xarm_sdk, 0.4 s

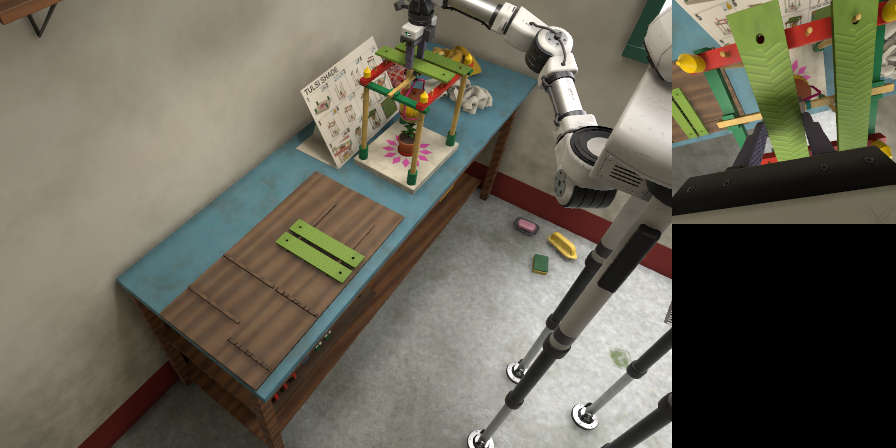R 812 -259 396, 1 -1 -100, -6 -100 0, 49. Base. Camera 230 929 1189, 38 -52 -76, -81 -59 -1
arm.set_servo_cartesian([812.2, -258.8, 396.2, 179.7, -0.3, -3.2])
arm.set_gripper_position(379)
base.move(0.0, 0.0, 0.0)

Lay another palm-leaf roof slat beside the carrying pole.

arm.set_servo_cartesian([812.1, -259.4, 390.5, 179.6, -0.4, -3.2])
arm.set_gripper_position(294)
base.move(0.1, 0.1, 0.0)
